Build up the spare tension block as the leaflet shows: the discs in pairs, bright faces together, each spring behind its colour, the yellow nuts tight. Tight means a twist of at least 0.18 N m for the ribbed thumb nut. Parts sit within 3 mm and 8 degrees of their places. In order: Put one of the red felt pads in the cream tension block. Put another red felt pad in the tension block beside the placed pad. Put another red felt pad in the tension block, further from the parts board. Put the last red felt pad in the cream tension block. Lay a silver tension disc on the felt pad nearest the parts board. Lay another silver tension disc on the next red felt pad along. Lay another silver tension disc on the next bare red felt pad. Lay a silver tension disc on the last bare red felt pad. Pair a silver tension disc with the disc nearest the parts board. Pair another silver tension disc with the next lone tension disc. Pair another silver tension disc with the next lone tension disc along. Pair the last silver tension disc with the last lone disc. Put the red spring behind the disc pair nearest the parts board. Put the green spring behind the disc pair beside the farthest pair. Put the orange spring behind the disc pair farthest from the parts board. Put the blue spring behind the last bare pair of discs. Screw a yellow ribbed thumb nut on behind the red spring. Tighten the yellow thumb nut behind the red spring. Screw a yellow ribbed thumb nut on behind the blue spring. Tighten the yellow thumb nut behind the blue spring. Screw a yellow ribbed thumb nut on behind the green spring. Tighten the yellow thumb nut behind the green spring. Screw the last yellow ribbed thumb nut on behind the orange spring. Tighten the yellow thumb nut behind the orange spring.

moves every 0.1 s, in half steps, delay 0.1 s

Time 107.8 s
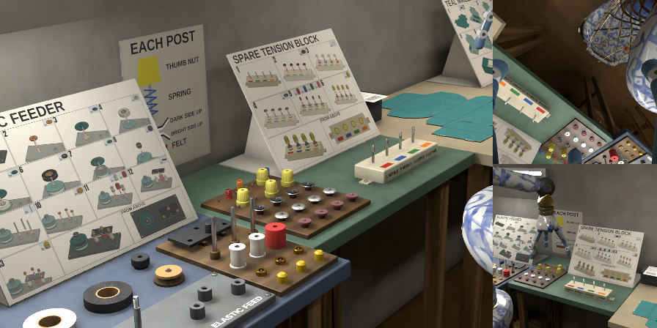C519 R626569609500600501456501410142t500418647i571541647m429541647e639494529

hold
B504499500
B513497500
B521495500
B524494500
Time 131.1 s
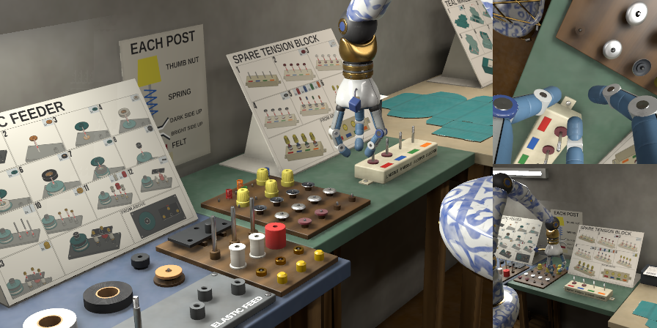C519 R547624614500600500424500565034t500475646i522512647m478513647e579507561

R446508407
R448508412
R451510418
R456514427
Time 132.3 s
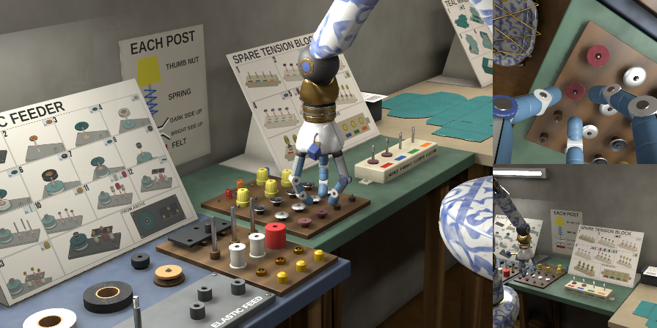C519 R528634582500600500424500565034t500475646i522512647m478513647e570510550

hold
R500504500
R500510498
R502518498
R502524500
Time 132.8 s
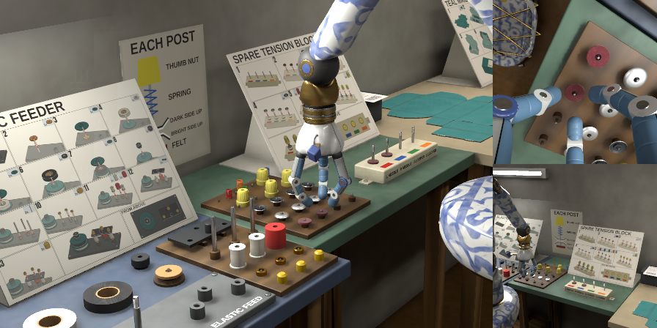C519 R528636582500600500424500565034t500475646i522512647m478513647e569511550

R500524502
R500520500
R500514500
R500508500
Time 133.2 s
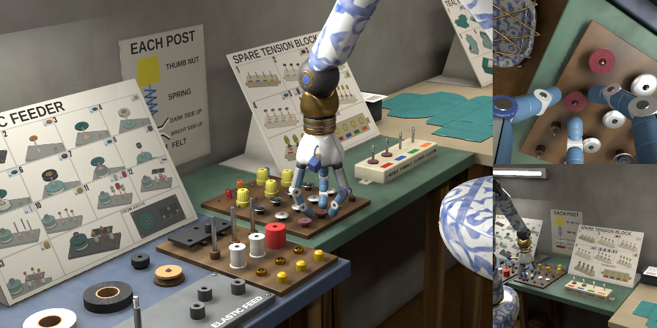C519 R528641582500600500424500565034t500475646i522512647m478513647e567513552

hold
hold
hold
Rt500505500i495497500m505497500
hold
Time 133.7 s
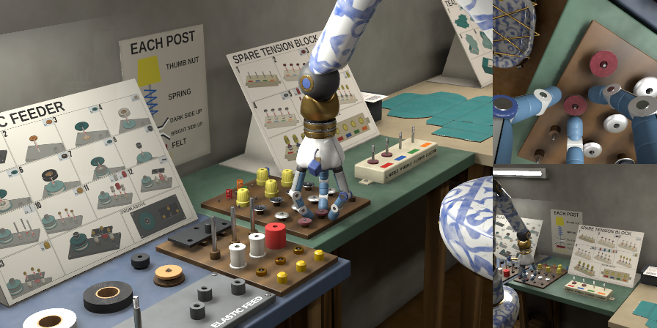C519 R528641582500600500424500565033t500476646i521512647m479512647e566514552

Ri495497500
Rt500505500i495497500m505497500
Rt500505500i495497500m505497500
Ri495497500m505497500
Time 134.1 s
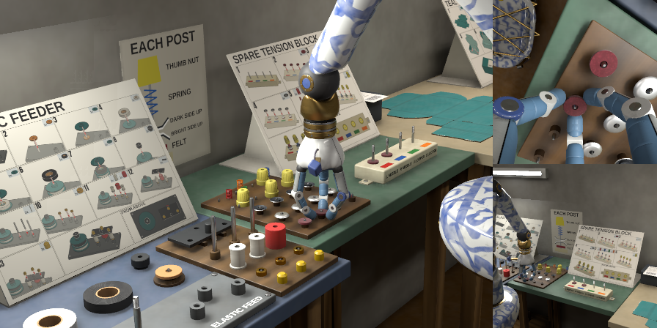C519 R528641582500600500424500565021t500481647i516509648m484509647e566514552

Rt500502499i496498498m504498498
Rt500504498i493496496m507496496
R500498500
R500490500t500504498m506497497
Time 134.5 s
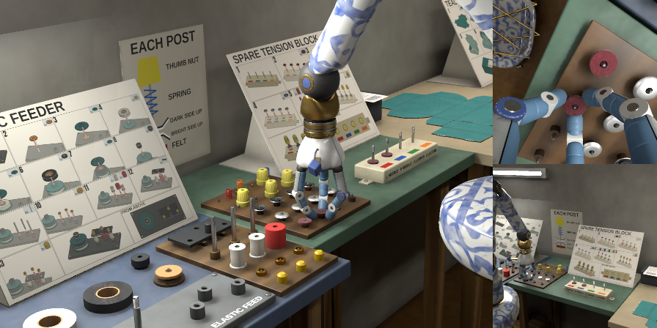C519 R528641582500600500424500565020t500481647i515508647m484509647e566514552

R500478500
R500468500
R504458504
R508450515
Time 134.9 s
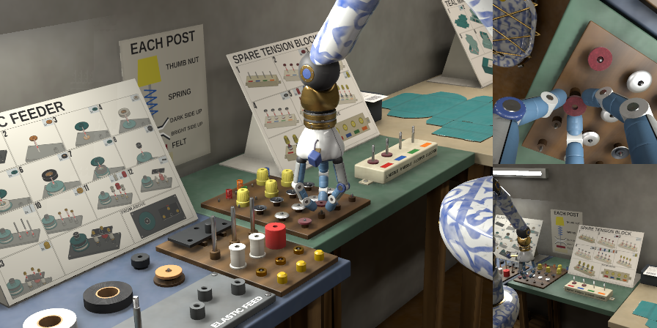C519 R528634582500600500424500565020t500481647i515508647m484509647e570510550

R520448532e532478498
R533456550
R543466567
R549478580
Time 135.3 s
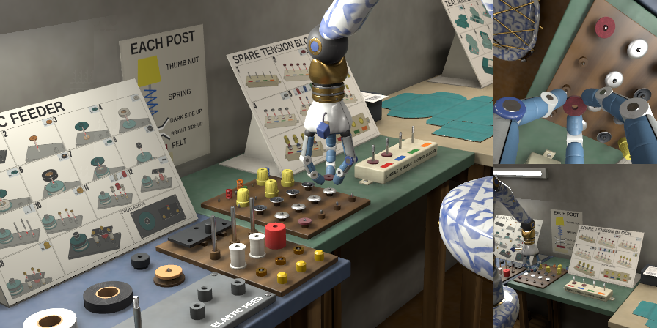C519 R533626591500600500424500565020t500481647i515508647m484509647e576507551

R553486586
R556490589
R556490589
R555488587
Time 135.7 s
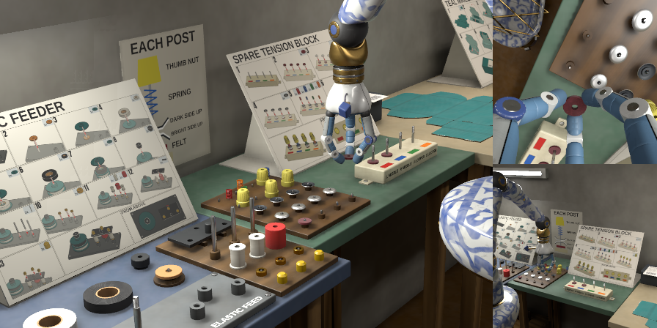C519 R547622612500600499424500565020t500481647i515508647m484509647e581506562

R556488589
R554490589
R554490589
R556488589
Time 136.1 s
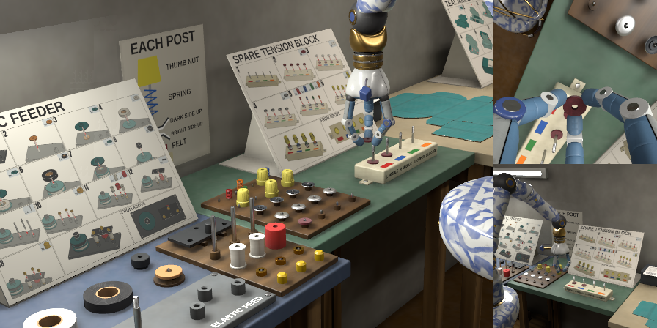C519 R559620632500600499424500565020t500481647i515508647m484509647e583508572

R556488589
R555490587e505522547
R551490582e505524547
R549490580e509524547
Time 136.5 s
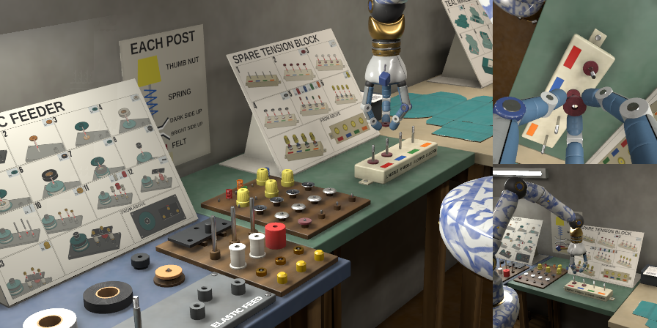C519 R571617651500600499424501565020t500481647i515508647m484509647e585513583

R544494571e511526546
R539502561e509526541
R529512546
R517522528
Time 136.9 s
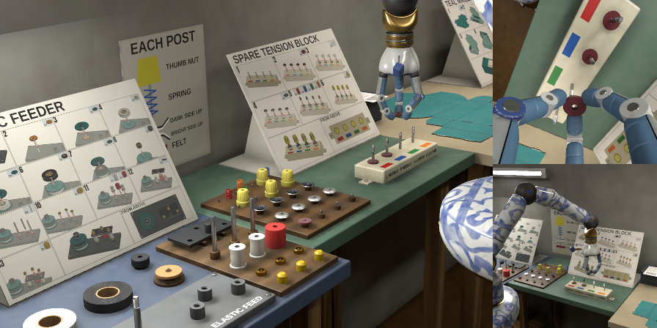C519 R579618664500600499424501565020t500481647i515508647m484509647e587519592

R509526513
R504522504
R500512500
hold
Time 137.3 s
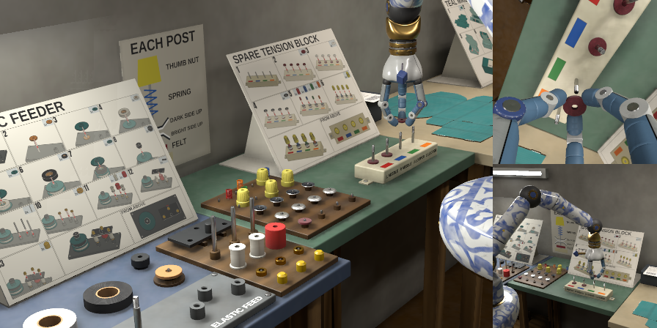C519 R580622666500600500424500565020t500481647i515508647m484509647e587521595

hold
hold
R500502500
R498506498
R498510498
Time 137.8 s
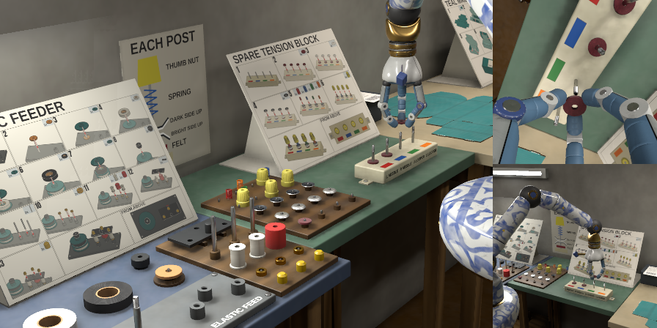C519 R580623666500600500424500565020t500481647i515508647m484509647e586521595

R498514500
R500516500
R500516500
R500514500
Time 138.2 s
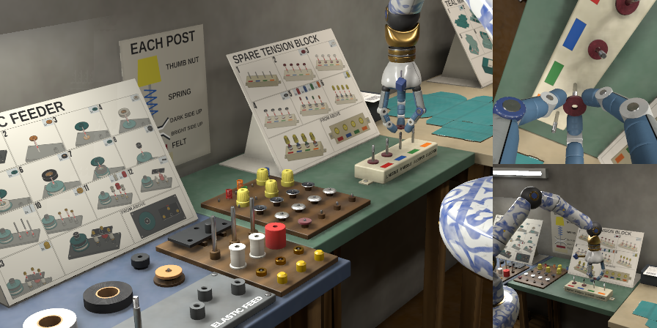C519 R580626666500600500424500565020t500481647i515508647m484509647e586523596

R500510500
R500508500
R500510500
R500514500
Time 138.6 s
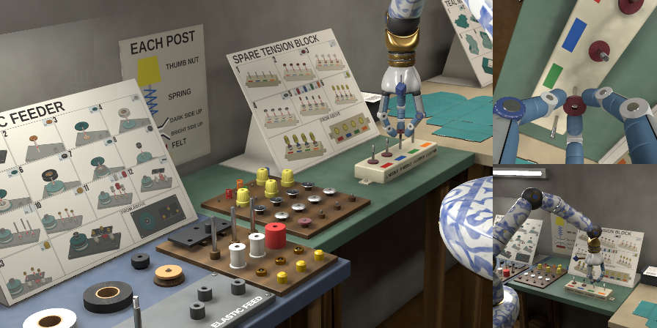C519 R580629666500600500424500565020t500481647i515508647m484509647e586524597

R500518500
R500518500
R500518500
R500520500
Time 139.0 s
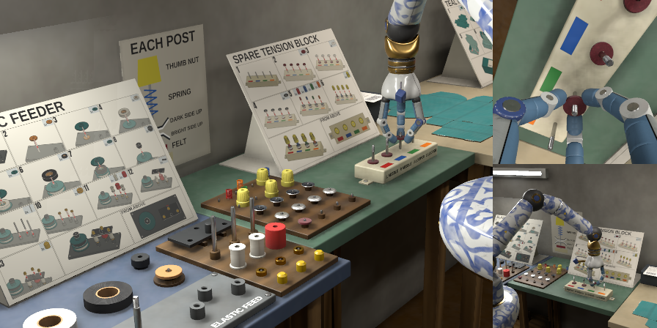C519 R580633666500600500424500565020t500481647i515508647m484509647e585525598

R500520500
R500514500
R500508500
Rt500505498i495498498m505496497
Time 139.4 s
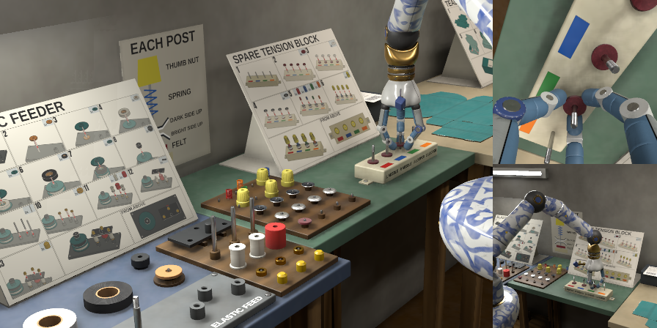C519 R580636666500600500424500565020t500481647i515508647m484509647e585527599

hold
hold
R502500500t500502499i497499499m503498499
R502498500t500499500i500499500m500501500
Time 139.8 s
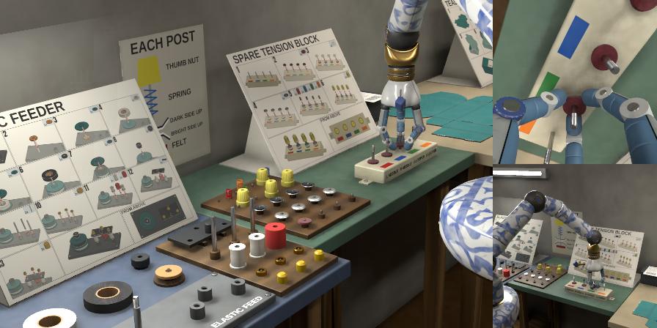C519 R580636666500600500424500565020t500481647i515508647m484508647e585527599

R500494500i501500500
R500488500t500498500i502501500m499501500
R500480500t500498500m498501500
R500472500t500497500i502502500m497502500
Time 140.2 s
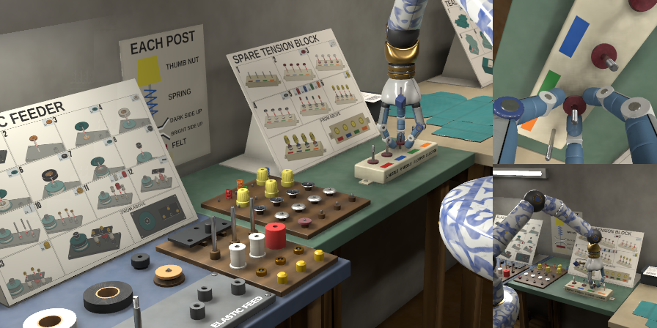C519 R580633666500600500424500565024t500479647i517509647m483509647e585526598

R500462500t500495500i505504500m495503500
R498456498t500496500
R490454485
R481458470
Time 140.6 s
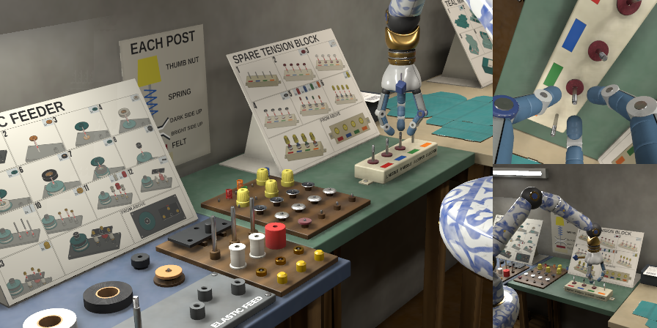C519 R579625664500600500424500565034t500474647i521512647m478512647e586521594

R469472452
R459488437
R450498424
R447504420e482476448
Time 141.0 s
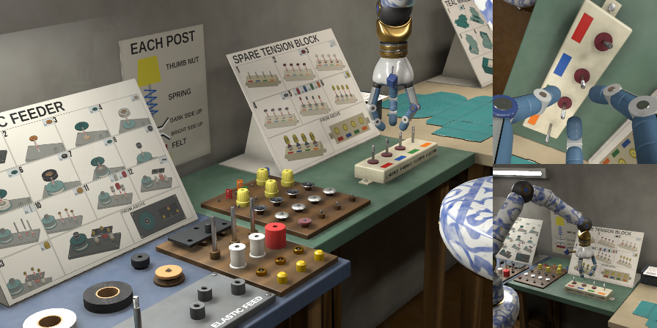C519 R571621651500600501424500565035t500474647i522513647m478512647e584514584

R445506415e480480445
R443506413
R445506413
R443508413
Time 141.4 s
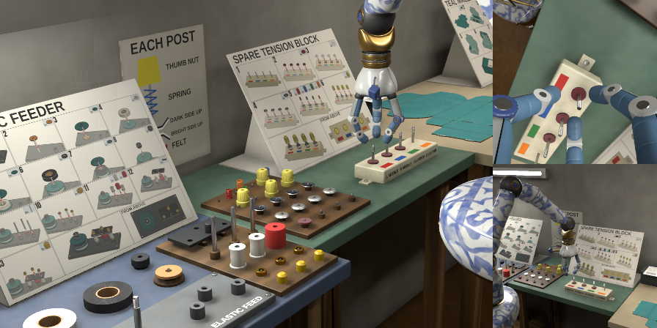C519 R558622632500600501424500565035t500474647i522513647m478512647e581510572

R443508413
R444506411
R443506413
R443508413
